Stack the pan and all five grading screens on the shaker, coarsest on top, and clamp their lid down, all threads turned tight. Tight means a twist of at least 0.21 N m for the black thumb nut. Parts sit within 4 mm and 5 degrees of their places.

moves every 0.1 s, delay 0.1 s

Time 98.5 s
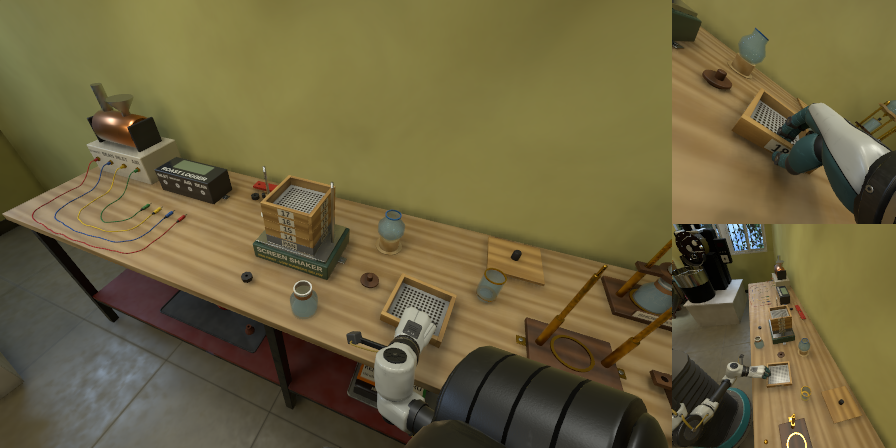C541 R548676354524588540545453576011t515529625i524555626m507554627r490540566l478539559e575624257 E458540

R499498500i497489496l501500497
R499493500r500500497
R499488500m499493496r500500497l501500498
R498482500r500500497l500500498
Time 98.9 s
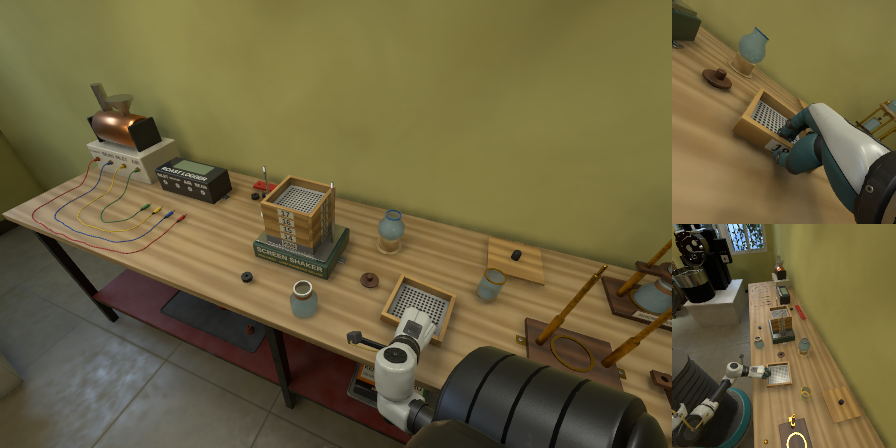C541 R549676354524589540545454576008t515531624i524554626m506555625r490540563l479539557e575624256 E458540

R498480500
R499481500r500500497l500500498
R499485500
Rr500501497l500501498
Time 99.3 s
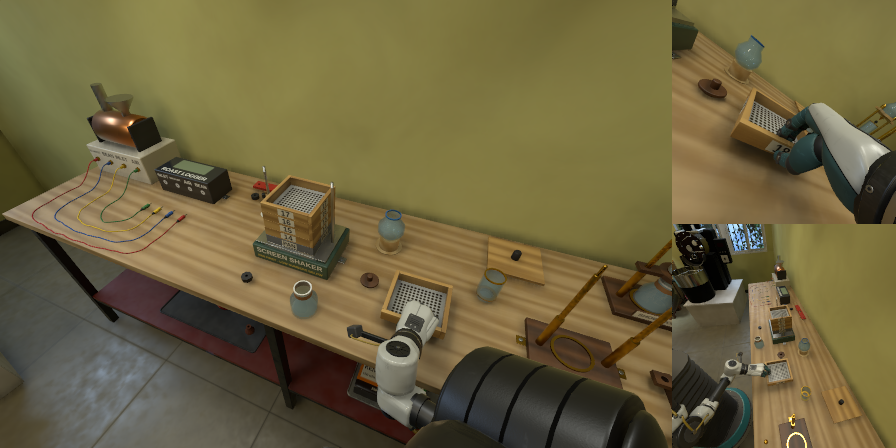C541 R548669354524589540545454576009t513531624i524553626m506556626r490540560l479540554e579622258 E458540

hold
R499498500501500499500
Rt505516495r499501499l500501499
R498496500
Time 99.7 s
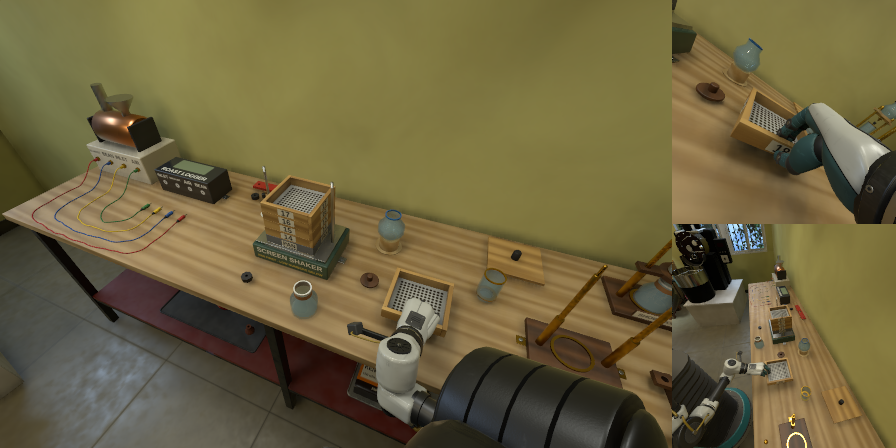C541 R548667354524589540545454576009t513531624i524553626m506556626r490541557l479540552e579621258 E458540

R495490503
R491482506i497489496r500502499l500501499
R486472510
R482463513
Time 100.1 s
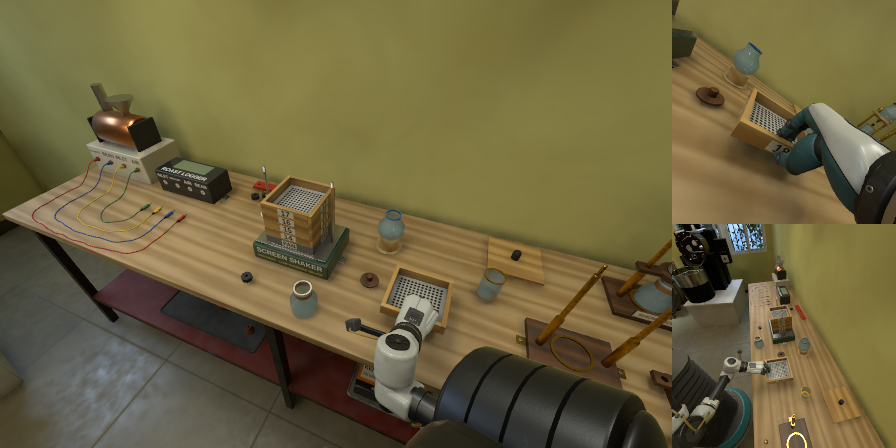C541 R547664356524588540545453576009t514531624i524553626m506555626r490542557l478542552e579622260 E458540

R478455516
R476452517
R475450518
R475449519501499499500
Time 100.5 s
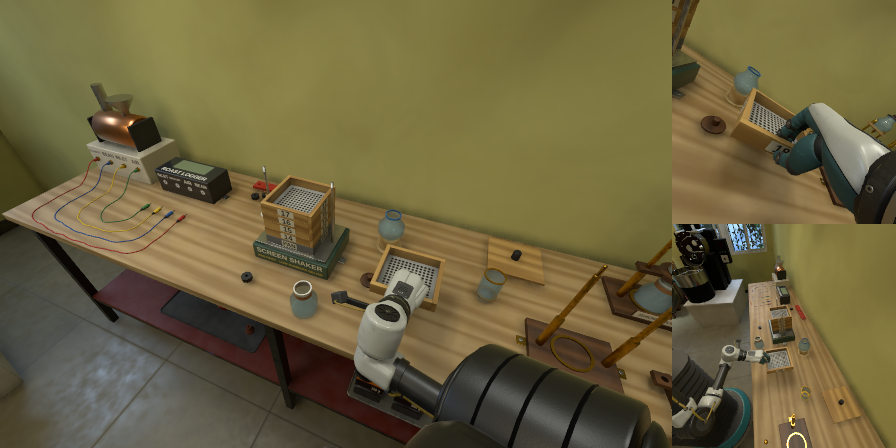C541 R539647362524589540545454576009t513530624i524553626m506555625r490543556l478542551e574624268 E458540

R474450519t506517495
R474451519
R472451519
R472453520
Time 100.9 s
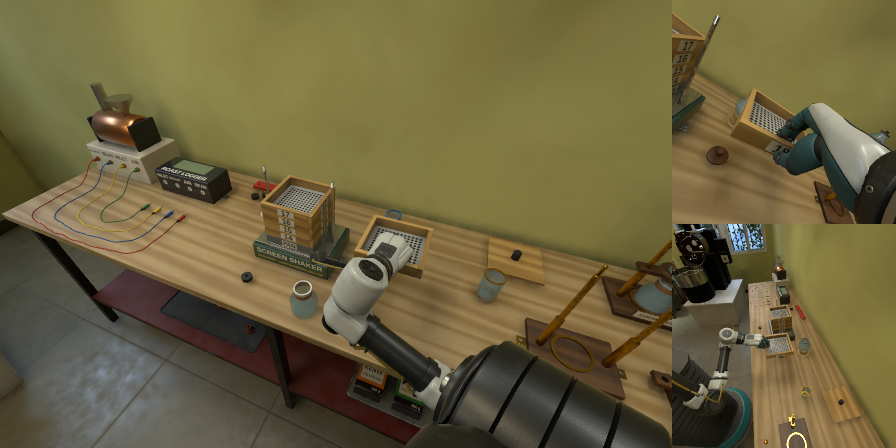C541 R529627370524588540544453577009t514530624i524553626m506555625r490543556l478542551e560629282 E458540

R471454521
R469454522501499499500
R467456522
R465459523501499500500
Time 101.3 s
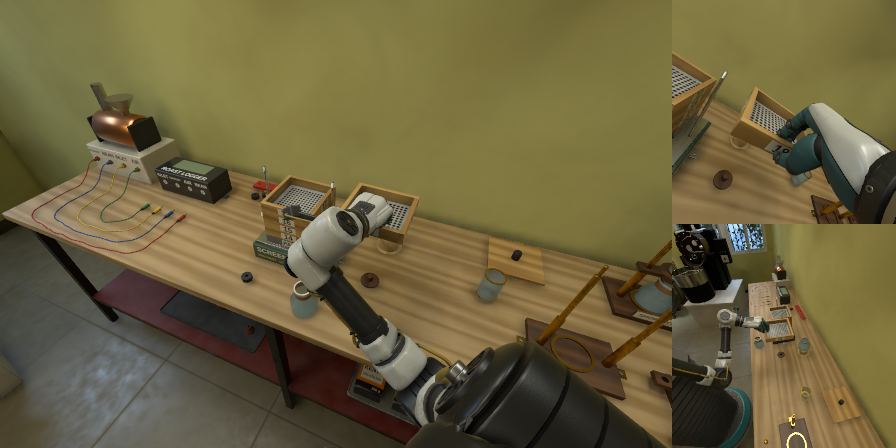C541 R518609379524588540544453577009t514530624i524553626m506555625r490543556l478542551e536630297 E458540

R462463525501499500500
R460469526i497488495m500493497
R458476527501499500500
R455482529501498500500
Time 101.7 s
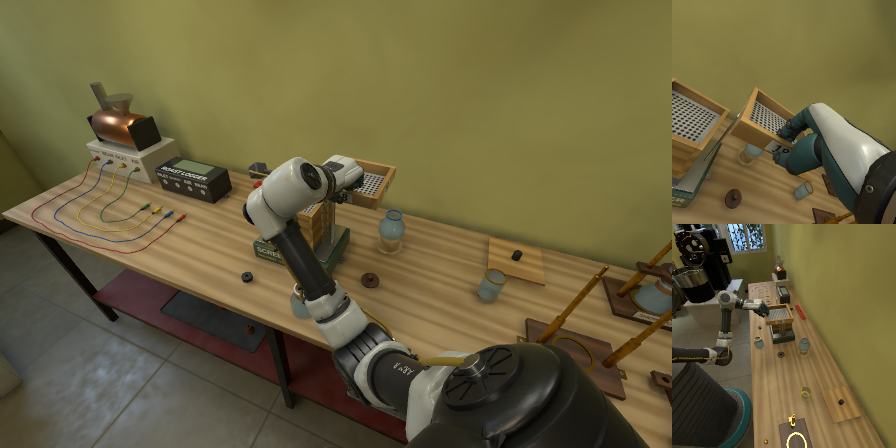C541 R502594389524589539543454578009t514530624i525553626m506555625r490543556l478542551e511621307 E458540

R454491529
R453500529
R454510527502498499500
R457516525
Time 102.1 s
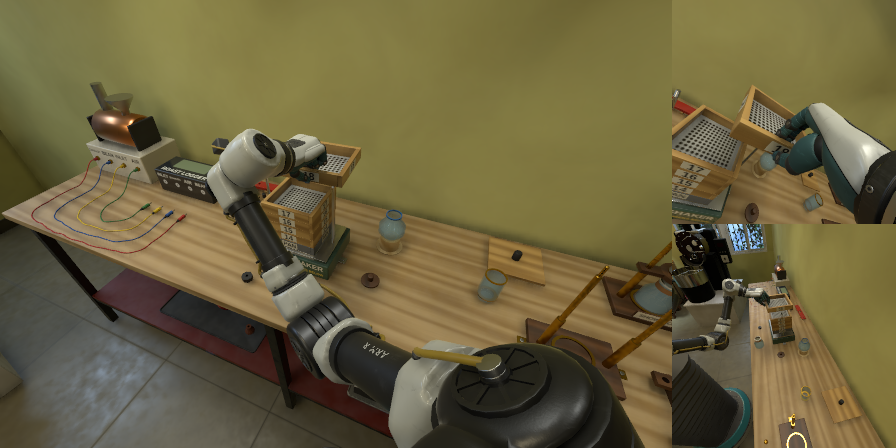C541 R484591402524589539542454578009t514530624i525552626m507555626r490543556l478542551e495610312 E458540

R465523520501498500500
R474528515
R486533508501499500500
R495533502501499500500
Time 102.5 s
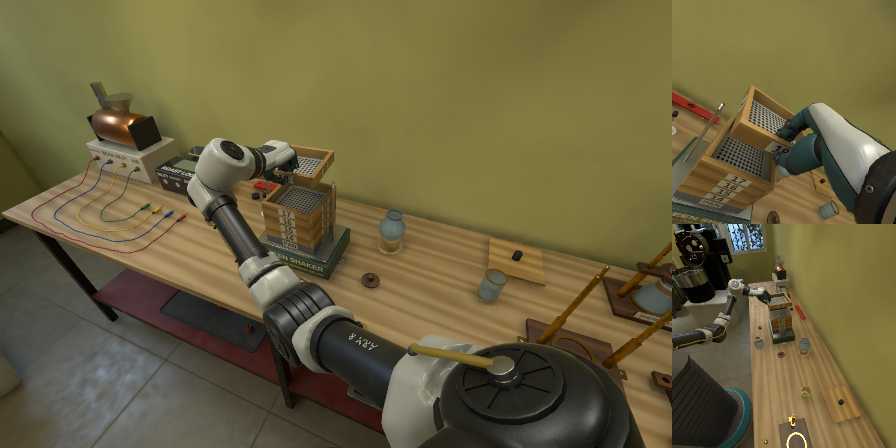C541 R468601412524588540539453579009t514530624i525552626m507555626r490543556l478542551e488604313 E458540

R499526498
R501516497
R501507498
R500503498
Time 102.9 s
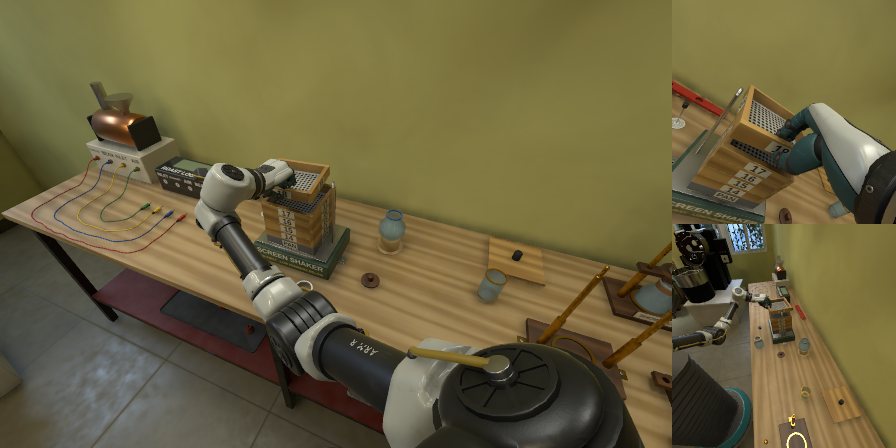C541 R467612413524588540539453580009t514530624i525552626m507555626r490543556l478542551e489607311 E458540

hold
hold
Rt506517495i495488495
hold
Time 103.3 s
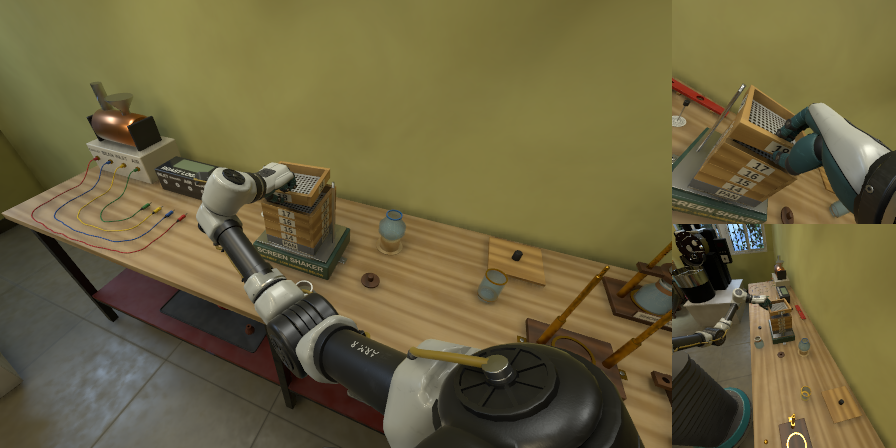C541 R467614413524588540539453580009t514530624i525552626m507555626r490543556l478542551e490608310 E458540

hold
hold
R501496497i498488495
hold
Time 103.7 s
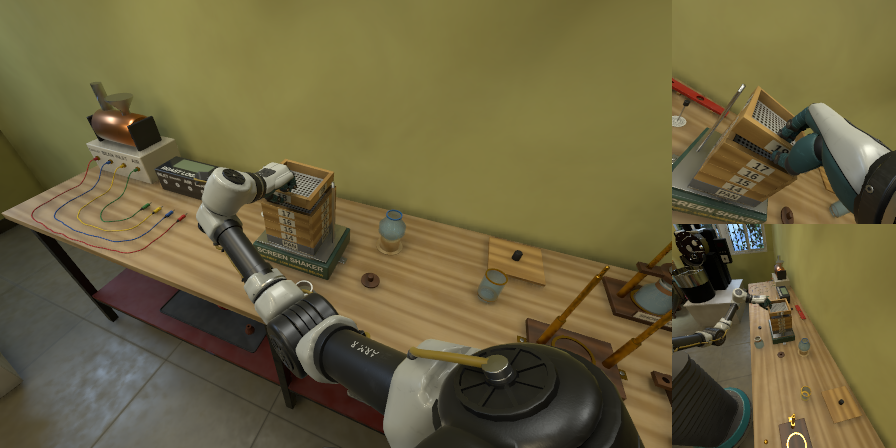C541 R467614413524588540539453580009t516530624i523553626m506554626r490543556l478542551e489608310 E458540

hold
hold
R502503498497500495500
R504508498495500490500
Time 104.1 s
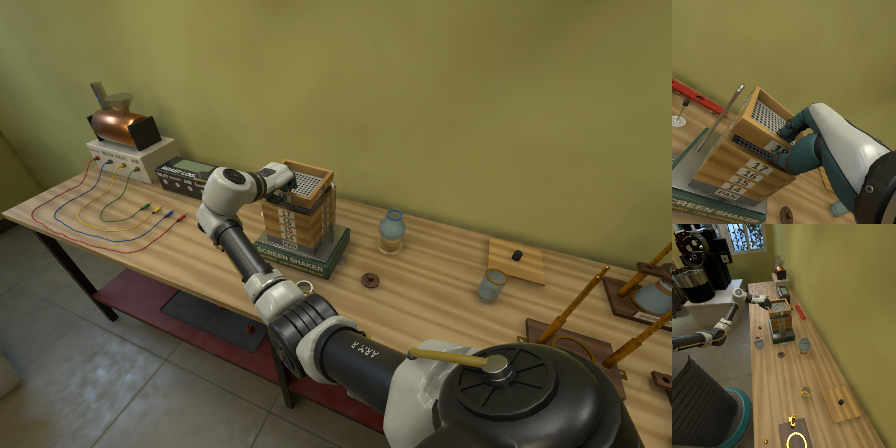C541 R467614412523588540539453580009t516529624i524552626m507554626r490543556l478542551e490608310 E458540

R504509499496500492500
R501507499
R498503500t503517495m499495497
R496500501
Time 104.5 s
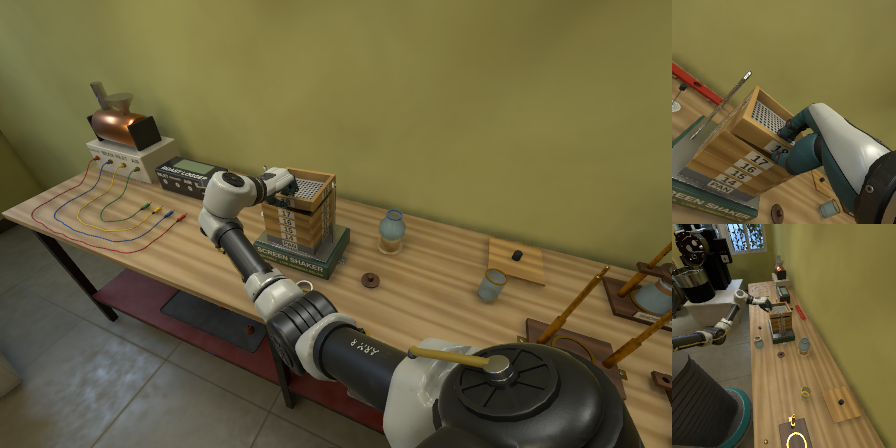C541 R469618412532588535534455582009t516529624i524552626m507554626r490543556l478542551e489607311 E458540

R496498502
R497499503
R498500502502499501500
R500501501504499502500
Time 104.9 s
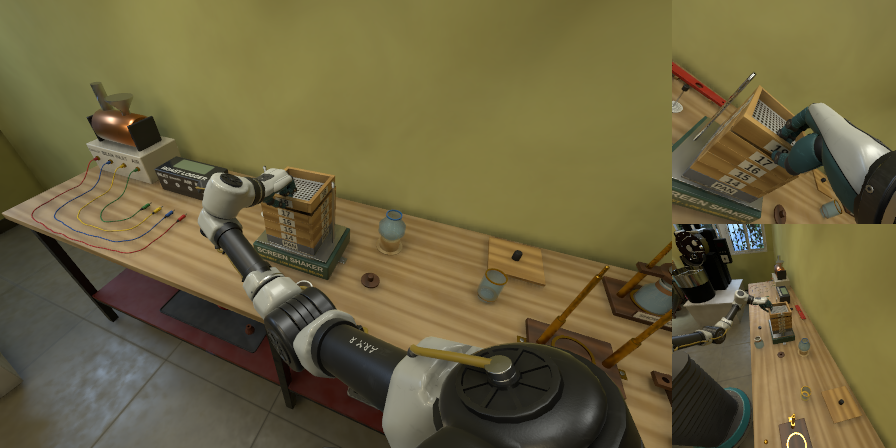C541 R467619414532588535535455582009t516529624i524552626m506554625r490543556l478542551e488605312 E458540

R502502498504499502500
R502502497504499501500
R502501496t501517495
R502499495
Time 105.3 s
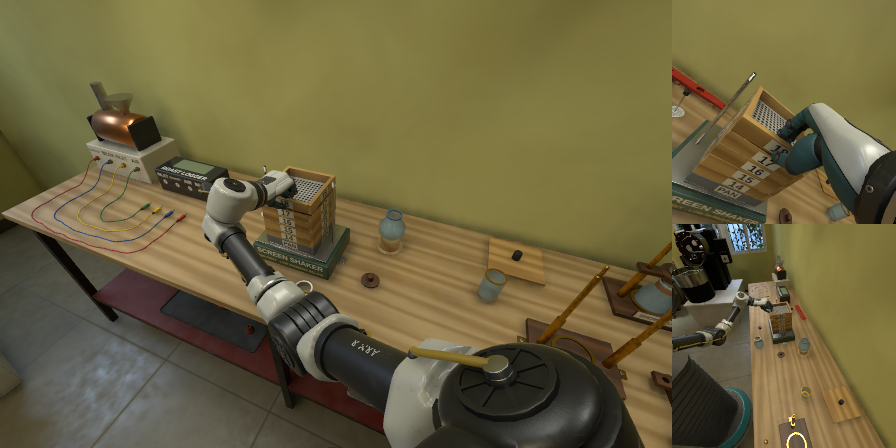C541 R468621414529587539535452581009t516529624i524552626m506554625r490543556l478542551e490608311 E458540

R502498496501500500500
R501498496
hold
hold
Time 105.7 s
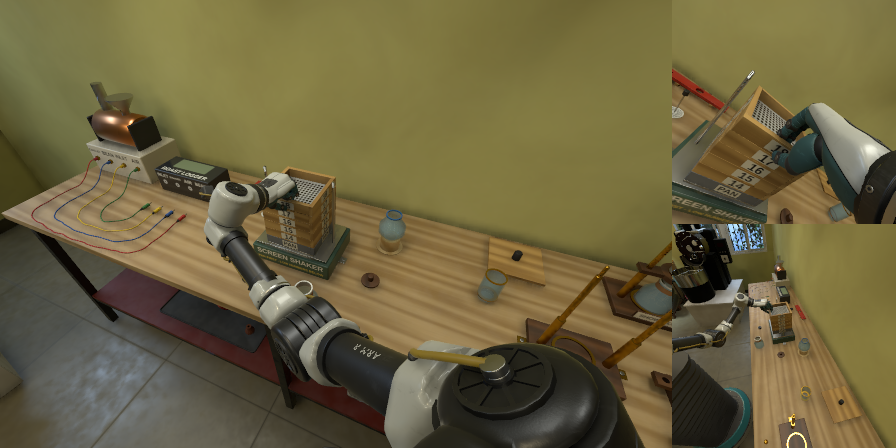C541 R468621414528587540535451580009t516529624i524552626m506554625r490543556l478542551e491609310 E458540

hold
R500498498500500500500t500509498i498494498m500498499
Rt500499500i500499500m500499500
Rt500498500i500502500m500502500
Rt500496500i500504500m500504500
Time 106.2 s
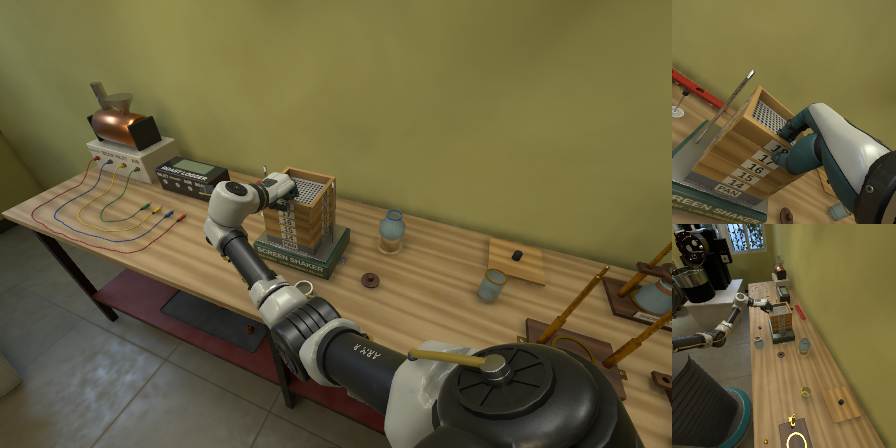C541 R468621413528587540535452580011t516528625i524554626m506555626r490543556l478542551e491609310 E458540

Rt500492500i500514499m500513500r500499502l500499501
Ri500516500m500512500r500497503l501498505
Rt500499500i500510500m500508500r500499505l500499503
Rt499504500i500503500r500499503l501498505
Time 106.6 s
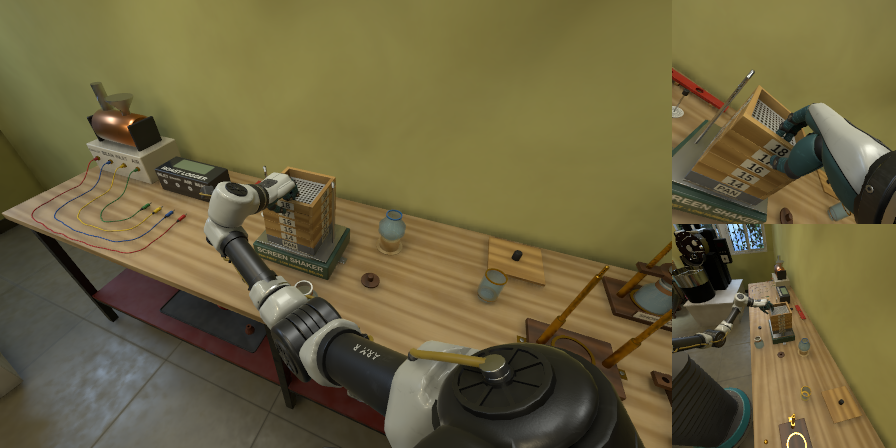C541 R468621413528587540535452580031t516521625i524567626m506567626r490541558l478541554e491609310 E458540

R500494499r500500502l501499504
R500486499r500500502
R500477499500499500500i500499500r500500502
R501472498499498500500r500500502l500500502
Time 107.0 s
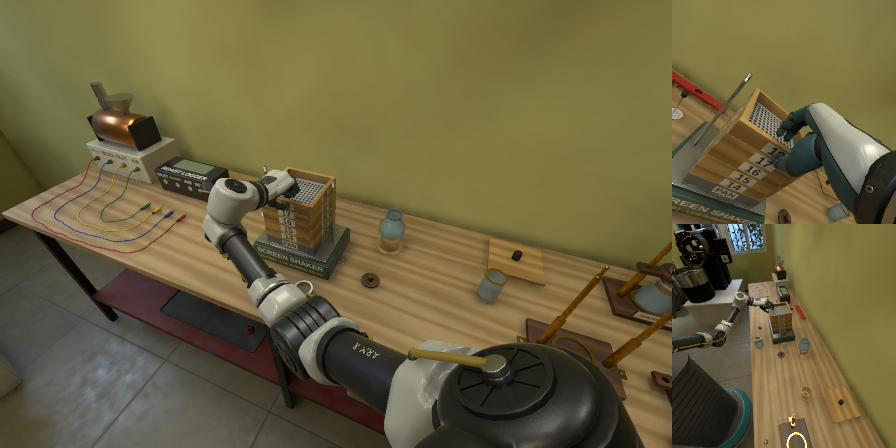C541 R468618414528587540535452580027t515526625i524568626m506568626r490541562l479539558e491609310 E458540

R503473499497496501500r500500502
R505477502495493502500r500500502
R508482505493490502500r500500502
R511486508491487502500
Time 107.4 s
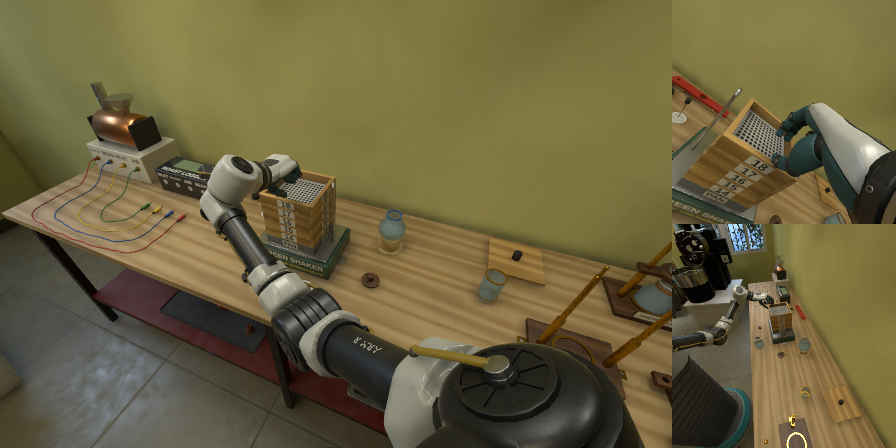C541 R470608414524590538529456585027t515526625i524567626m506568626r490541564l478539560e491607313 E458540

R514485511490485502500r500499501
R517483514489485503500
R519481518490486503500
R521481520491487502500
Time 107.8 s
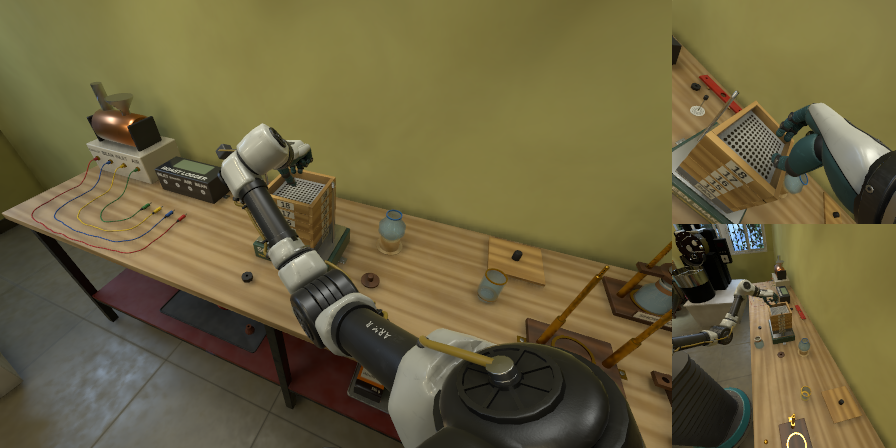C541 R475603420513595528512471595027t515526625i524567626m506568626r490540566l478539560e497604320 E458540

R520483519494491502500
R515487515497496501500
R509492508
hold
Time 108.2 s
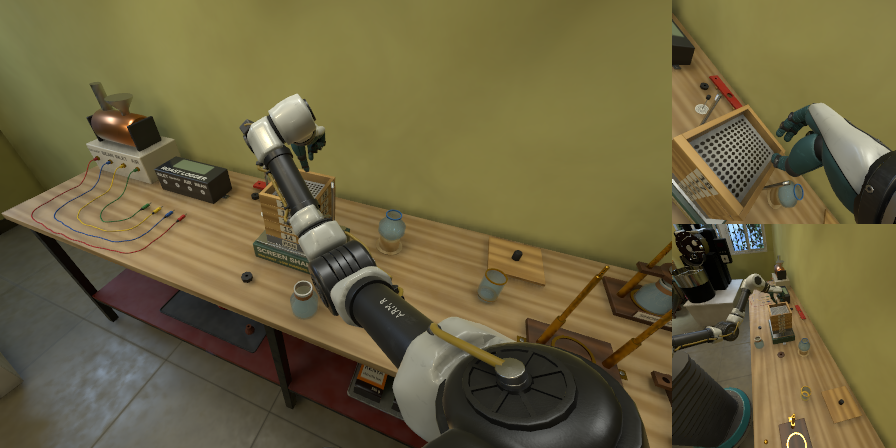C541 R482598427509597521502479598027t515526625i524567626m506568626r490540566l479539560e504596328 E458540

hold
hold
R500498499
hold
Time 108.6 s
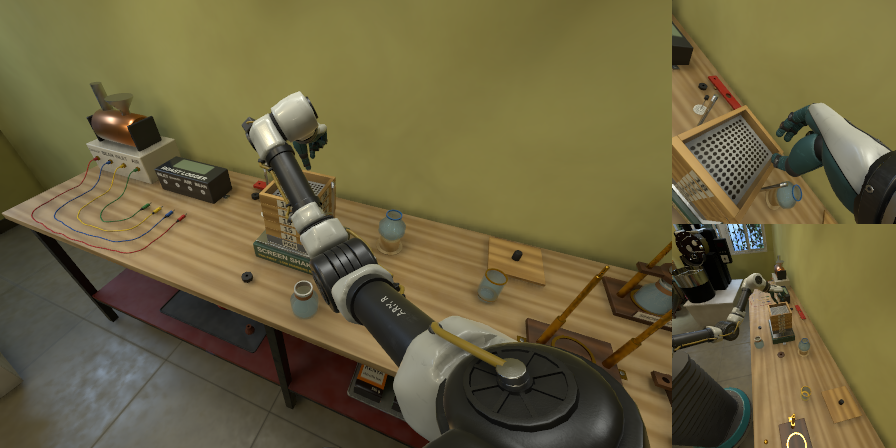C541 R483597428509597521502479598027t515526625i524567626m506568626r490540566l479539560e504595329 E458540

hold
B501499497
B502498489
B505495476
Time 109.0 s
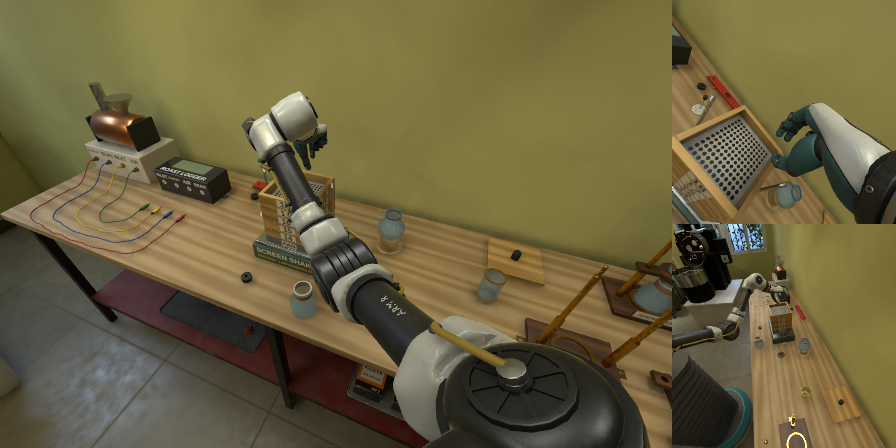C541 R483597428509597521502478598027t515526625i524567626m506568626r490540566l479539560e504595329 E458540

B507492463
B510489452
B511487443
B512485434
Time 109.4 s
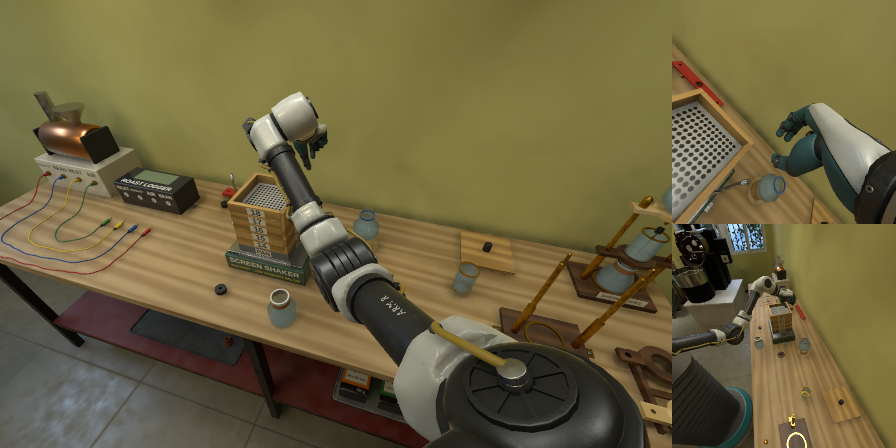C541 R483597428509597521502478598027t515526625i524567626m506568626r490540566l479539560e503595329 E458540

B513483427
B514482424
B515482421
B515482422
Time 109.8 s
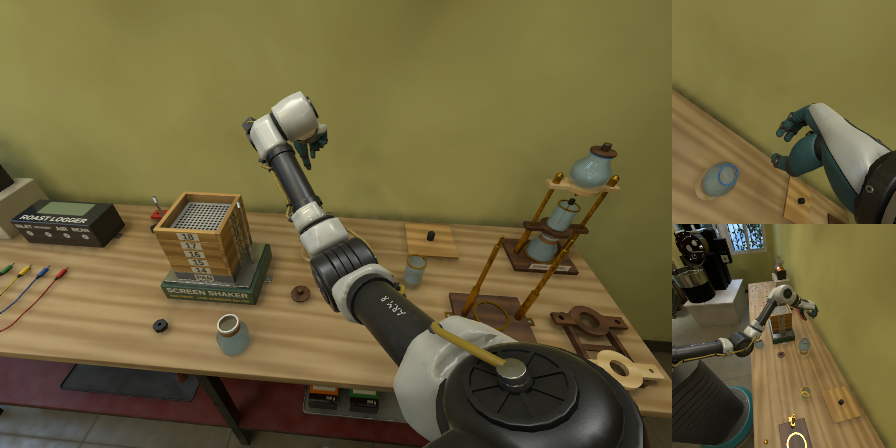C541 R483597428509597521502478598027t515526625i524567626m506568626r490540566l479539560e502595328 E458540

B514482424
B513484430
B512486435
B510488444
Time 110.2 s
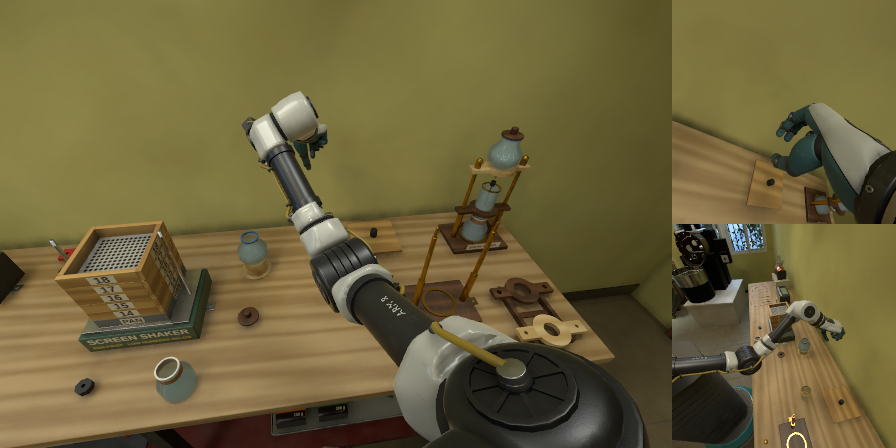C541 R483597428509597521502479598027t515526625i524567626m506568626r490540566l479539560e502595328 E458540

B509489453
B507492466
B504495479
B501498491
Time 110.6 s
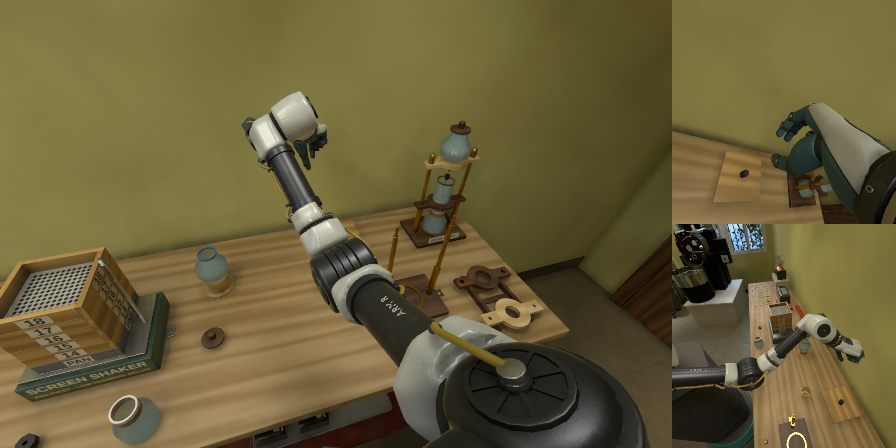C541 R483597427509597521502479598027t515526625i524567626m506568626r490540566l479539560e503595328 E458540

hold
hold
hold
hold
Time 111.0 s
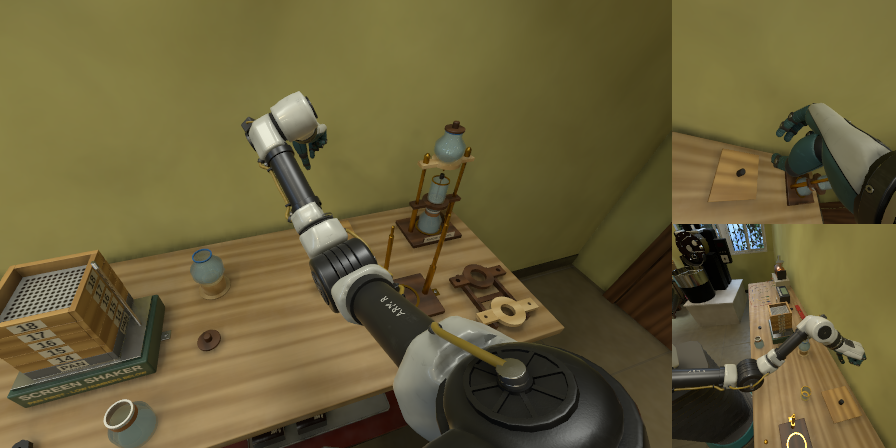C541 R483597428509597521502478598027t515526625i524567626m506568626r490540566l479539560e504595329 E458540

hold
hold
hold
hold
R500500498
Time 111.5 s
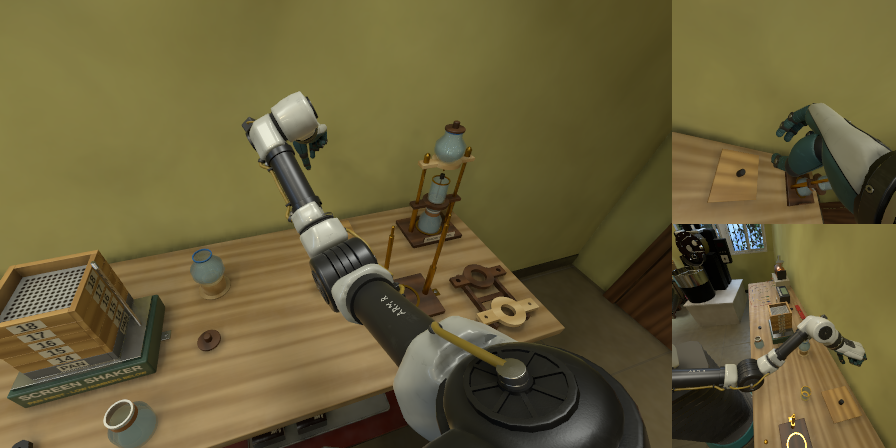C541 R483597428509597521502479598027t515526625i524567626m506568626r490540566l479539560e504595329 E458540

R500506498e501507501
R500514499e500515502
R500522499e500523502
R500525499e501526502
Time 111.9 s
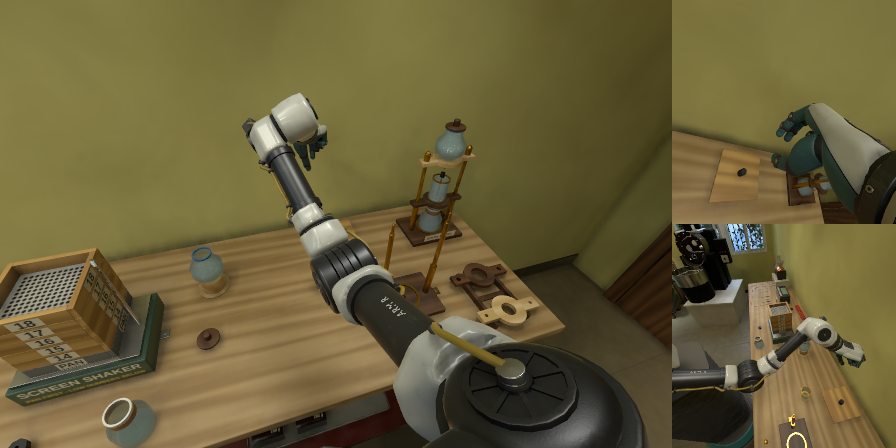C541 R483598428509597521502478598027t515526625i524567626m506568626r490540566l479539560e505596329 E458540

R500524498500500500500e501526502
R500520498e500524503
R500519498e500524503
R500518498e500524503
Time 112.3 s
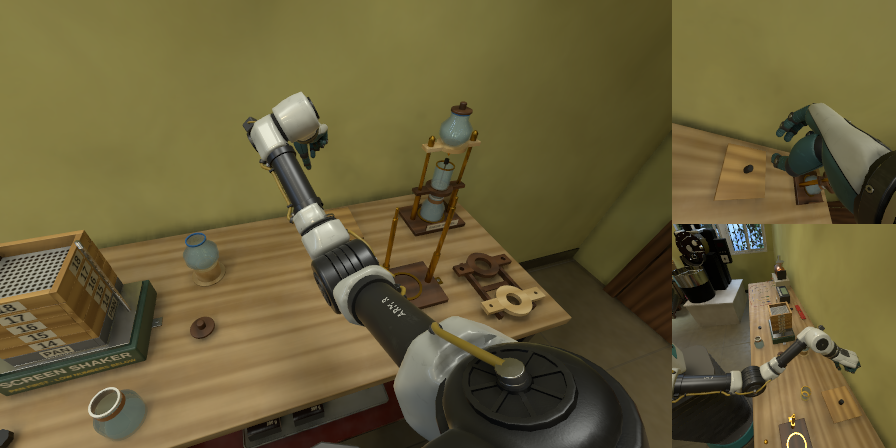C542 R485600426509597521502479598027t515526625i524567626m506568626r490540566l479539560e506597327 E458540

R500519498e500524503
R500518499e500523504
R500519499e500524504
R500518498e500524504
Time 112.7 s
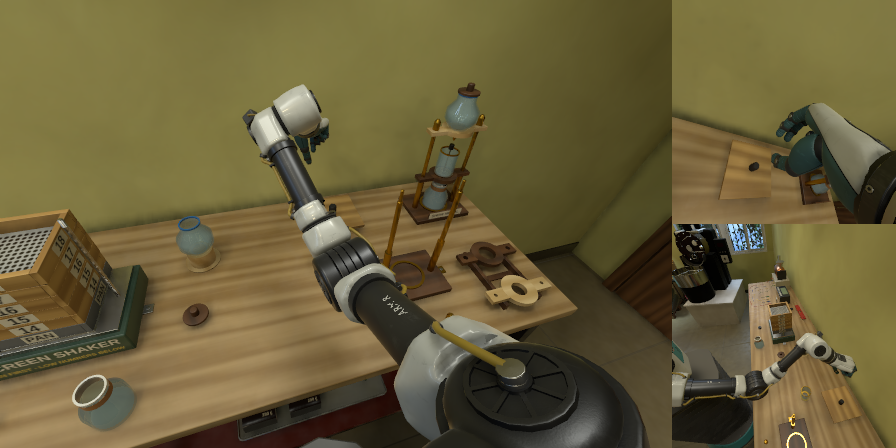C543 R487599424509597521502479598027t515526625i524567626m506568626r490540566l479539560e509597326 E458540

R500514498e500522505
R500505498e499515505
R500498498
hold
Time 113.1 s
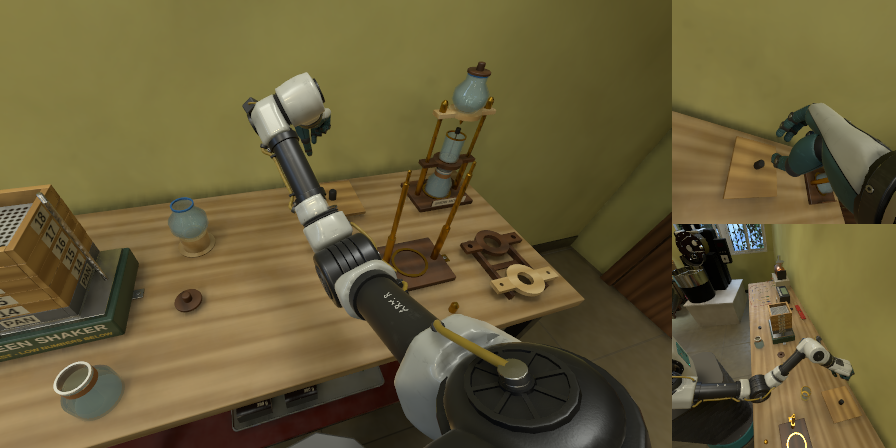C544 R490596421509597521502479598027t515526625i524567626m506568626r490540566l479539560e511597325 E458540

hold
hold
hold
R503506501499499500500t500491500i500510500m500509500
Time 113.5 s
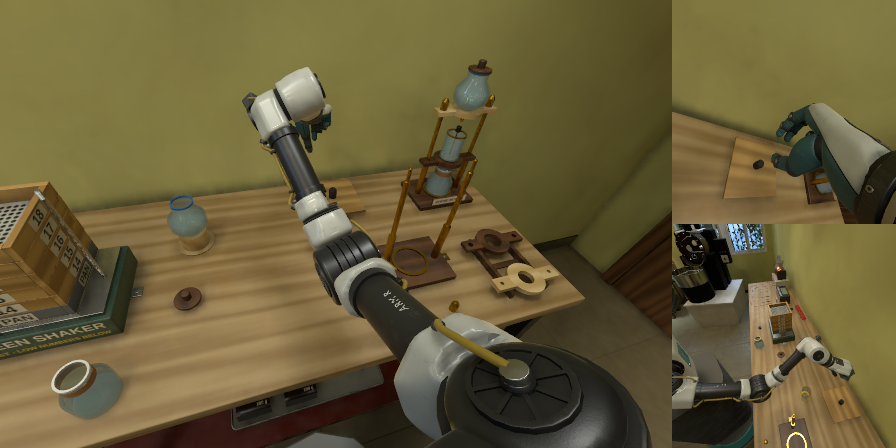C544 R490595421509597521502479598027t515526625i524567626m506568626r490540566l479539560e511597325 E458540

R507513504498497501500
R512521507496494501500
R516526509494492502500
R520533512492490502500
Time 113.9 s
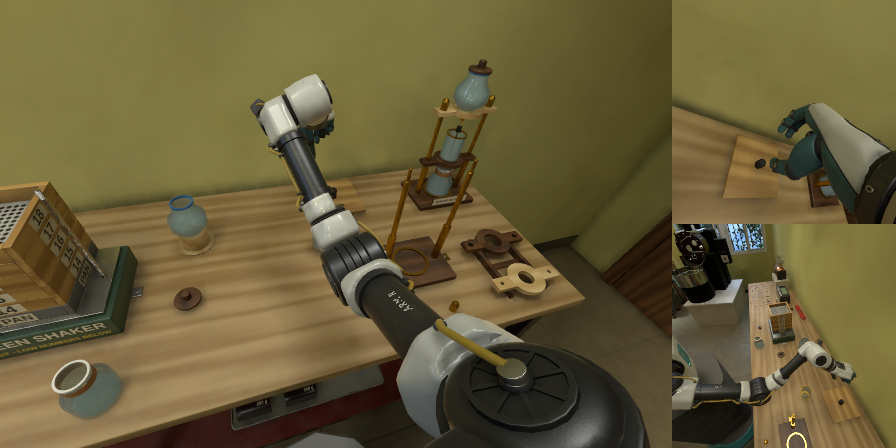C544 R492600423508598518498482598044t515518625i524576626m506576626r490540566l479539560e515598326 E458540

R523538514491488502500
R523540514492488503500
R523539513493489503500
R519535510495492502500
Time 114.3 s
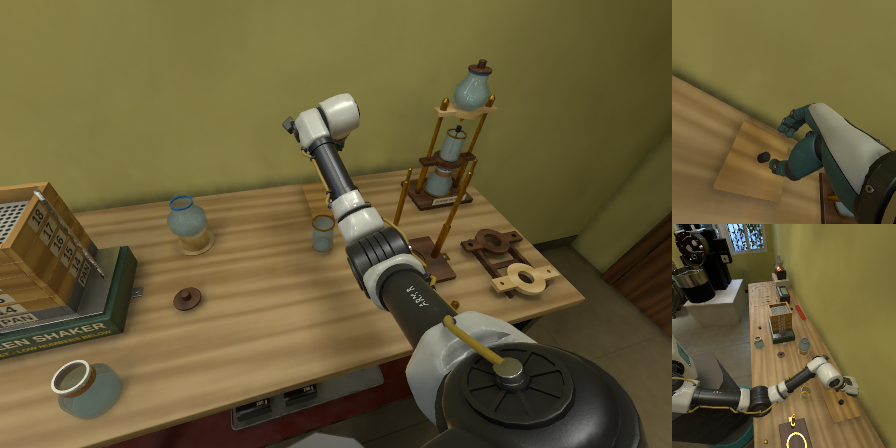C544 R501616428502600507482494598045t515517625i524577626m506577626r490540566l479539560e525596328 E458540

R514529507496494501500
R509521503
R505513501
R502507499500500500500
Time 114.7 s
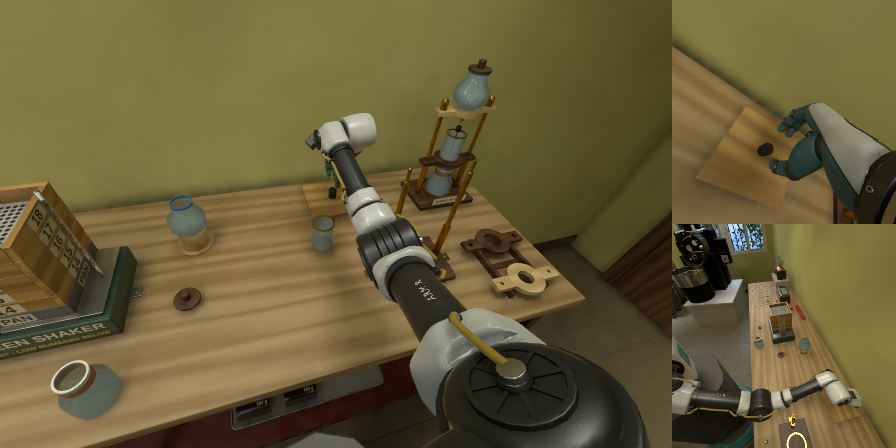C544 R507629432500600500473500596045t515517625i524577626m506577626r490540566l479539560e528593330 E458540

R501502499
hold
R500499498
hold
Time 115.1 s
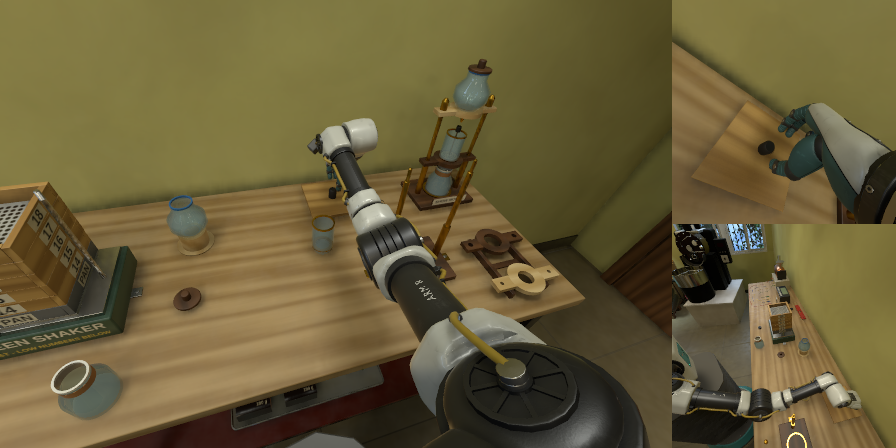C544 R508632432500600500473500596045t515517625i524577626m506577626r490540566l479539560e528593330 E458540

hold
R498503497500499500500
R497509497500498500500
R497514497
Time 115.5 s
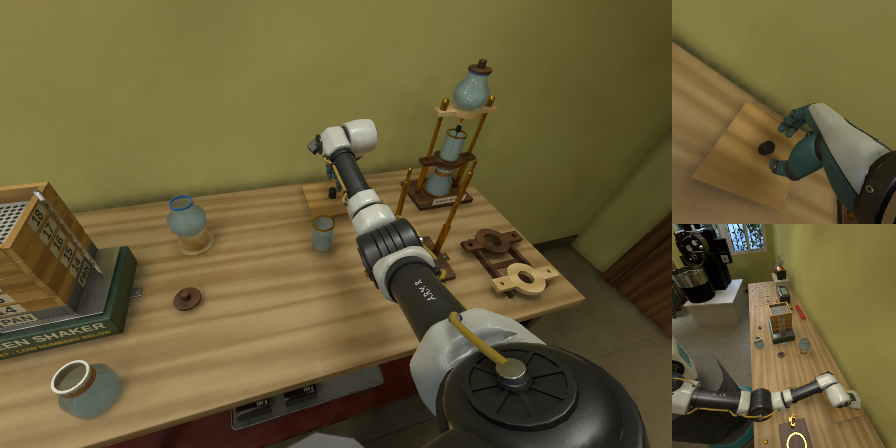C544 R508633432500600500473500596045t515517625i524577626m506577626r490540566l479539560e528594330 E458540

R497514498
R498513497
R499509498
R501504498
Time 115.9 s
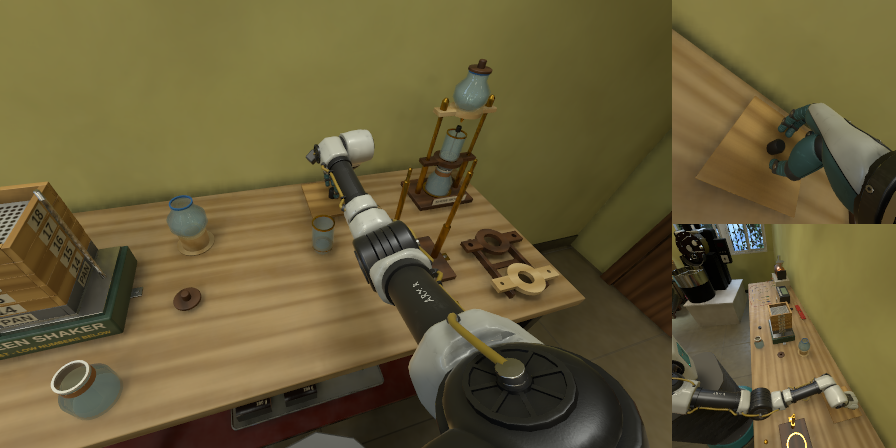C544 R506639432500600500472500596045t515517625i524577626m506577626r490540566l479539560e526595330 E458540

hold
hold
hold
Rt500507500i500494500m500494500
hold
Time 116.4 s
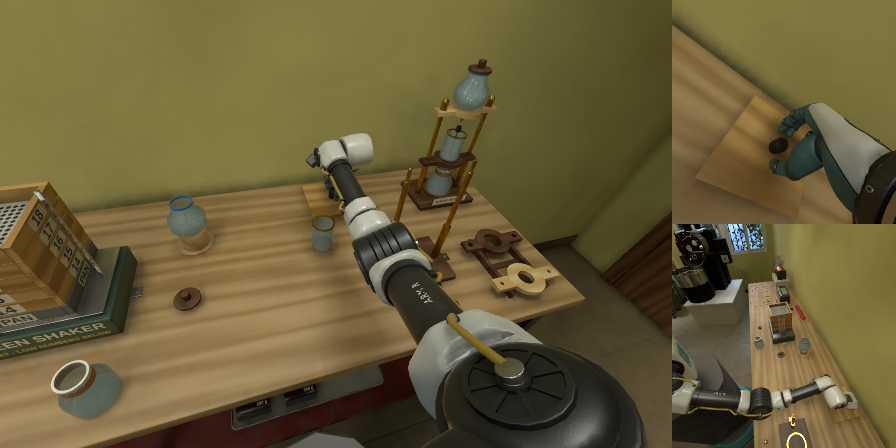C544 R507641432500600500472500596045t515517625i524577626m506577626r490540566l479539560e526595330 E458540

Ri500494500m500494500
Rt500505500i500493500m500494500
Rt500505500i500493500m500494500
Rt500505500i500493500m500494500
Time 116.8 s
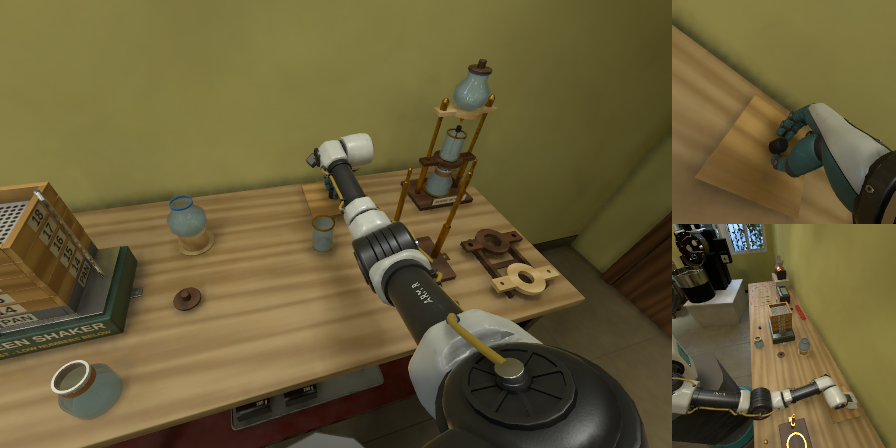C544 R507641432500600500472500596031t515524625i524570626m506570626r490540566l479539560e526595329 E458540

Rt500505500i500493500m500494500
Rt500505500i500493500m500494500
Rt500501500i499498500m500494500
Ri499499499m500494499
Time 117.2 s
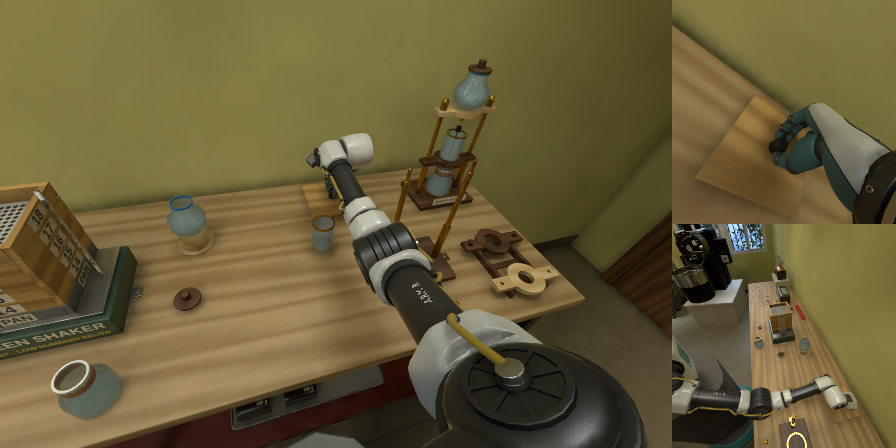C544 R507641432500600500472500596018t515529625i525562627m506561626r490540566l479539560e526595330 E458540

Rt501508498i499493498m500497498
Rt501515496i499491497m500496497r500501498l500500497
R500497498r500500497l501500497
R500490498
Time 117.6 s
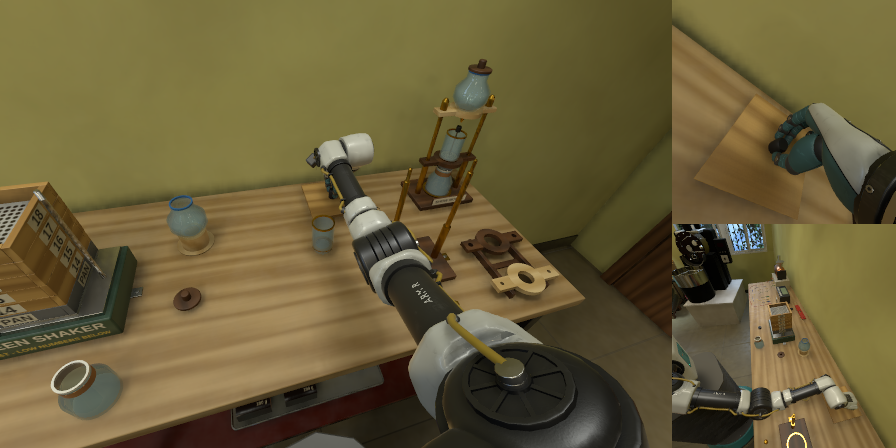C544 R507641432500600500472500596016t515529625i524561626m506559625r490540564l478539558e526595329 E458540

R500482498r500500497l501501498
R500472498t502514496i498491497r500500497l501501498
R501464498500502500500t503516495i498490497m500495498l500500498
R504455499500505500500t503517495m500494498r500500497l500500498
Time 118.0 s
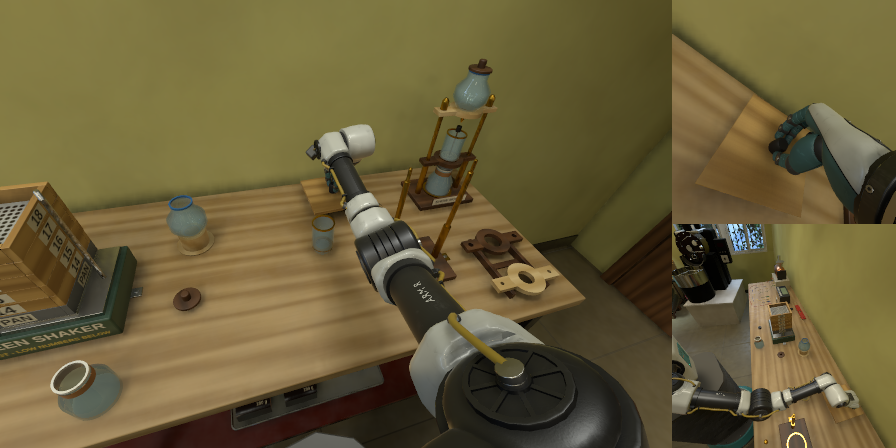C544 R507634432500600500472500596016t514530625i524561626m506560625r490540561l479540555e527594330 E458540

R506450500500508499500t503518495i498489497l500500498
R509446500499510499500r500501497l500501498
R510446499499511499500l500501498
R512445498499511498500
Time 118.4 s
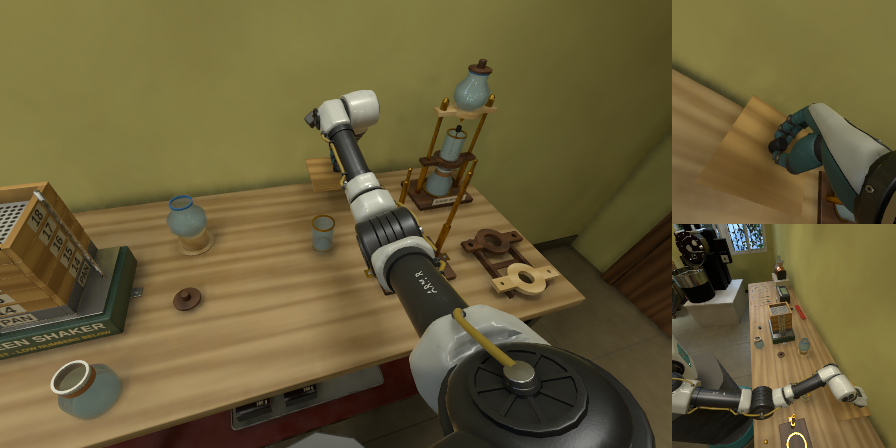C544 R510614432501600499484501599015t515530625i525562626m506560625r490541558l479540553e527589332 E458540

R512446496499512498500t502517495i497488496m500493497r499501499l500501499
R512445495499513499500
R511445493498513499500
R512445491498513498500r500501499l500500499
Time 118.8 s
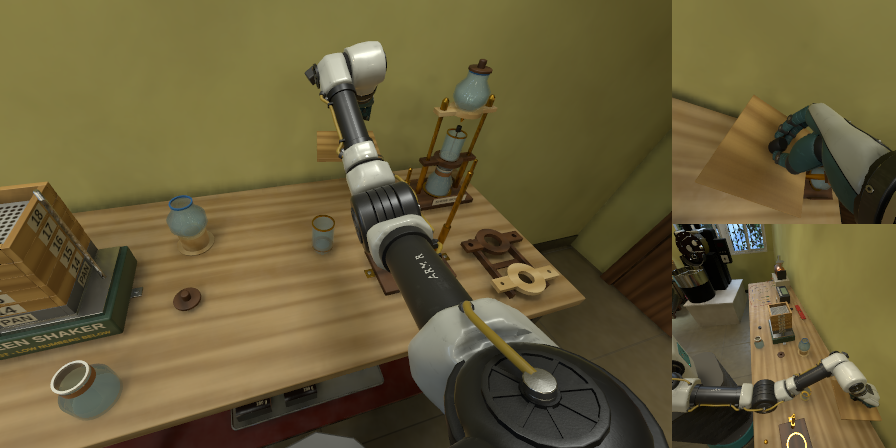C544 R515592431502600497502503600015t515530625i525562626m507560625r490541557l478542552e524579336 E458540

R512446490499512498500
R512447489499511498500
R512448488499509499500
R511454488499506499500
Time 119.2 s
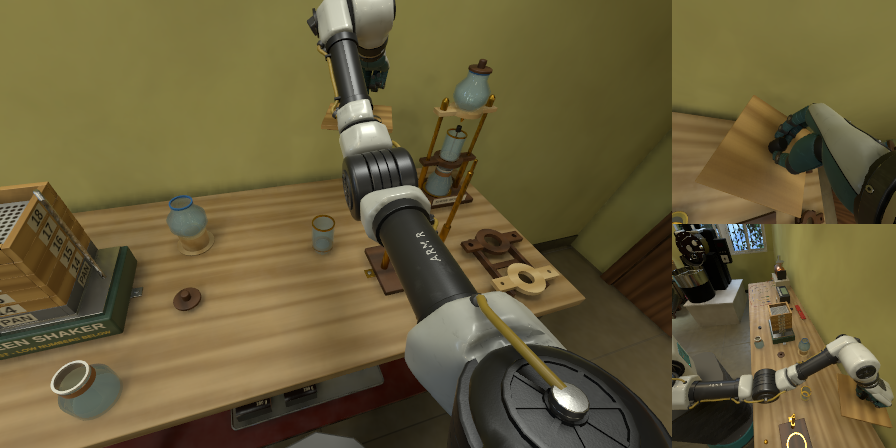C544 R520571428504600494519505598015t515530625i525562626m507560625r490542556l478542551e519565338 E458540

R510462489500503499500
R507471492
R505479494500501500500
R502488496
